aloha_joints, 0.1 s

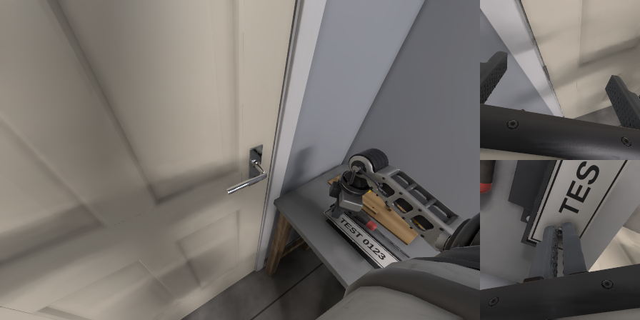R joints -25 44 26 116 -130 101 140, 264 -445 873, 0 0 -100, -66 75 0, 8. L joints 97 134 -44 121 -51 79 -29, 221 446 1326, 83 -15 -54, -34 -90 -28, 110. Torso joints 483. Base. Head -26 41. Camera 116 -36 1364, 68 -33 -66, -44 -90 0
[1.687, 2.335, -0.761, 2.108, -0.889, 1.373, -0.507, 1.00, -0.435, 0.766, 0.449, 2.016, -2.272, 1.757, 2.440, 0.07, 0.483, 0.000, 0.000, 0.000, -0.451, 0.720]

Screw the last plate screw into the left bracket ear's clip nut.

[1.686, 2.334, -0.760, 2.109, -0.889, 1.373, -0.505, 1.00, -0.431, 0.768, 0.442, 2.012, -2.281, 1.758, 2.450, 0.21, 0.483, 0.000, 0.000, 0.000, -0.449, 0.719]
